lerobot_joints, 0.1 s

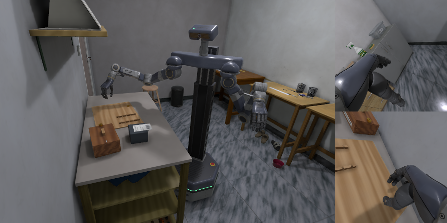R joints 99 69 -54 67 79 -83 -39, 343 -655 135, 1 1 -100, 100 -5 1, 37, tips 15 21 125, 23 72 126, 6 73 125, -10 40 66, -21 39 59. L joints 99 37 -42 128 56 -99 -5, 341 418 172, 20 4 -98, -96 -17 -20, 96, tips 15 12 123, 21 -106 124, 4 -106 125, -13 -107 122, -28 -104 102. Torso joints 520. Base. Camera 1359 373 680, -81 -39 -44, -45 89 3
{"right_j1.pos": 99.0, "right_j2.pos": 69.0, "right_j3.pos": -54.4, "right_j4.pos": 67.2, "right_j5.pos": 79.3, "right_j6.pos": -82.7, "right_j7.pos": -39.3, "right_grip.pos": 39, "right_thumb_x.pos": 15.2, "right_thumb_y.pos": 20.8, "right_thumb_z.pos": 124.5, "right_index_x.pos": 23.3, "right_index_y.pos": 72.5, "right_index_z.pos": 125.7, "right_middle_x.pos": 6.1, "right_middle_y.pos": 73.0, "right_middle_z.pos": 125.0, "right_ring_x.pos": -10.0, "right_ring_y.pos": 40.3, "right_ring_z.pos": 66.1, "right_little_x.pos": -21.1, "right_little_y.pos": 39.1, "right_little_z.pos": 59.4, "left_j1.pos": 99.0, "left_j2.pos": 36.9, "left_j3.pos": -42.3, "left_j4.pos": 128.5, "left_j5.pos": 55.8, "left_j6.pos": -99.2, "left_j7.pos": -4.7, "left_grip.pos": 100, "left_thumb_x.pos": 15.0, "left_thumb_y.pos": 12.0, "left_thumb_z.pos": 123.1, "left_index_x.pos": 21.1, "left_index_y.pos": -105.7, "left_index_z.pos": 124.2, "left_middle_x.pos": 4.0, "left_middle_y.pos": -106.2, "left_middle_z.pos": 125.3, "left_ring_x.pos": -12.5, "left_ring_y.pos": -106.9, "left_ring_z.pos": 121.5, "left_little_x.pos": -28.1, "left_little_y.pos": -104.4, "left_little_z.pos": 102.2, "t1.pos": 519.7, "forward.pos": 0.0, "left.pos": 0.0, "turn_left.pos": 0.0}

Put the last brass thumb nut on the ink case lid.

{"right_j1.pos": 100.6, "right_j2.pos": 71.0, "right_j3.pos": -52.0, "right_j4.pos": 59.0, "right_j5.pos": 82.5, "right_j6.pos": -87.0, "right_j7.pos": -52.1, "right_grip.pos": 38, "right_thumb_x.pos": 15.1, "right_thumb_y.pos": 20.9, "right_thumb_z.pos": 124.5, "right_index_x.pos": 23.3, "right_index_y.pos": 72.4, "right_index_z.pos": 125.7, "right_middle_x.pos": 6.1, "right_middle_y.pos": 73.0, "right_middle_z.pos": 125.1, "right_ring_x.pos": -10.0, "right_ring_y.pos": 40.5, "right_ring_z.pos": 66.1, "right_little_x.pos": -20.9, "right_little_y.pos": 39.5, "right_little_z.pos": 59.1, "left_j1.pos": 99.0, "left_j2.pos": 36.9, "left_j3.pos": -42.3, "left_j4.pos": 128.5, "left_j5.pos": 55.8, "left_j6.pos": -99.2, "left_j7.pos": -4.7, "left_grip.pos": 100, "left_thumb_x.pos": 15.0, "left_thumb_y.pos": 12.0, "left_thumb_z.pos": 123.1, "left_index_x.pos": 21.1, "left_index_y.pos": -105.7, "left_index_z.pos": 124.2, "left_middle_x.pos": 4.0, "left_middle_y.pos": -106.2, "left_middle_z.pos": 125.3, "left_ring_x.pos": -12.5, "left_ring_y.pos": -106.9, "left_ring_z.pos": 121.5, "left_little_x.pos": -28.1, "left_little_y.pos": -104.4, "left_little_z.pos": 102.2, "t1.pos": 519.7, "forward.pos": 0.0, "left.pos": 0.0, "turn_left.pos": 0.0}
